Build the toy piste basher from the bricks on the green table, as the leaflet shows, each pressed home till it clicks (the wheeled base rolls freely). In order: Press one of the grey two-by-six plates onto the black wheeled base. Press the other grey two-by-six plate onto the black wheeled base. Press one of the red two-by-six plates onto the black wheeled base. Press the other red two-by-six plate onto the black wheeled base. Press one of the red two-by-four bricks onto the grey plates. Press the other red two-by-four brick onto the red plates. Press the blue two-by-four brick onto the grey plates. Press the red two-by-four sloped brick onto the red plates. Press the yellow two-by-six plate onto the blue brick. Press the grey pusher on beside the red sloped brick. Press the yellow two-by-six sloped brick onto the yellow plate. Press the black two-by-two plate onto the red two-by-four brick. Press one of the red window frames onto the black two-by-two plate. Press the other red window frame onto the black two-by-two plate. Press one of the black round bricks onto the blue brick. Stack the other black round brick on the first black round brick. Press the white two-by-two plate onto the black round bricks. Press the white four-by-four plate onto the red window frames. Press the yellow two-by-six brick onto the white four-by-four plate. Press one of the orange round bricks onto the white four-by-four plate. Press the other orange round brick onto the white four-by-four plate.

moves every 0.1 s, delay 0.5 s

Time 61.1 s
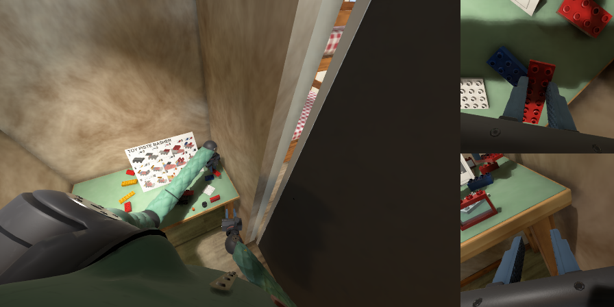C546 R500732355492533594600505506034e580687206 L467714418500600501565499576024e408672310 E525545

L462496454500481500500
L462496454499480501500e490502450
L464499456499479501500
L466502460500480500500
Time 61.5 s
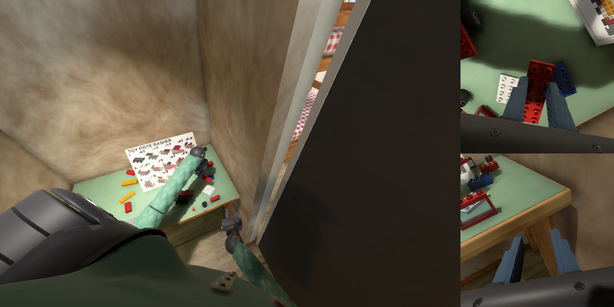C545 R500732356492533594600505506034e580687207 L450710398500600501539499592024e397677285 E525545

L474509468500484500500
L483515479500490501500
L492514489
hold
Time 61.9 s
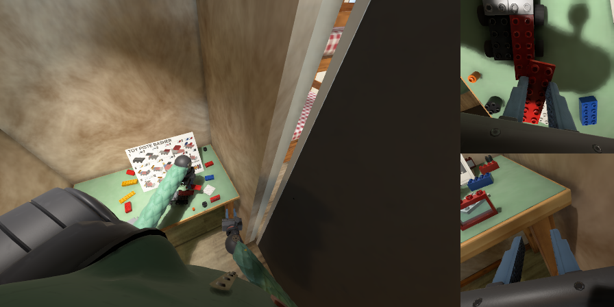C545 R500732356492533594600505506034e581688207 L434709380500600500511500599024e393678263 E525545

L500500499500500500500
hold
hold
L500502499500500499500
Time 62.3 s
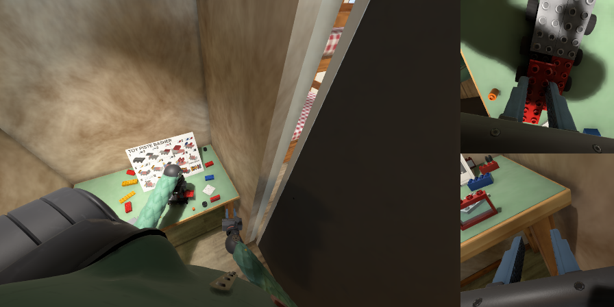C545 R500732357492533594600505506034e581688208 L426714371500600500495500600024e395678250 E525545

L500507499
L500507499500500499500
L500505500
L499503500e497499503
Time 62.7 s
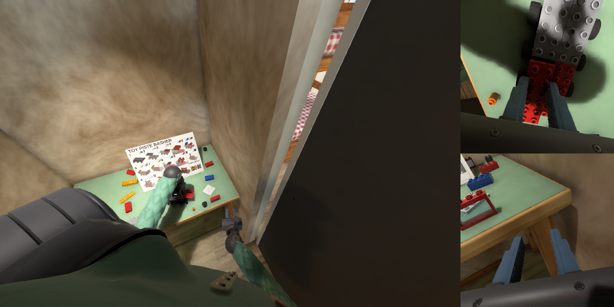C545 R500732356492533594600505506034e581688208 L426715370500600500495500600024e395678250 E525545

L499502500
hold
L501500499
hold
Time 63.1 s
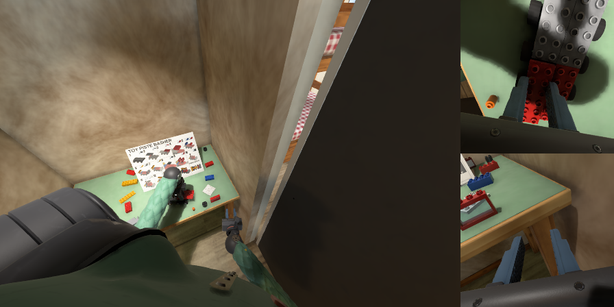C545 R500732356492533594600505506034e581688208 L426717370501600500495500600024e395679249 E525545

hold
hold
hold
L500500499500500500510
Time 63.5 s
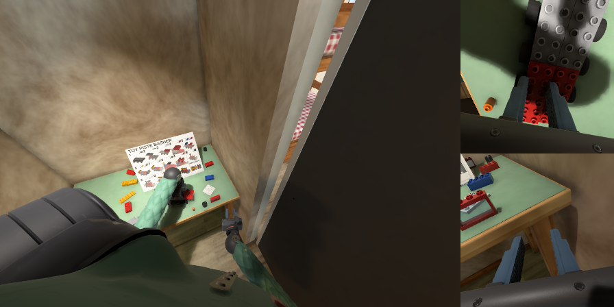C545 R500732357492533594600505506034e581688208 L425719371501600500495500600024e394678250 E525545

L500500499500500500508
hold
hold
L501498499
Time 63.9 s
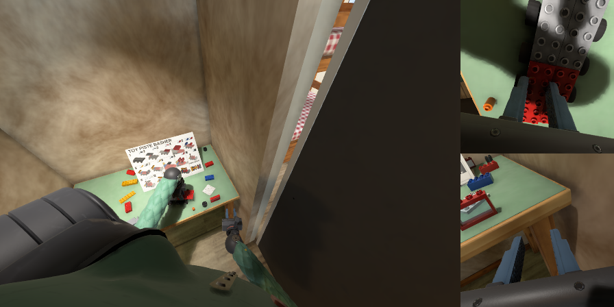C545 R500732357492533594600505506034e580688208 L425719371501600500495500600024e394678250 E525545

L501494498500500501500
L501492498
hold
hold
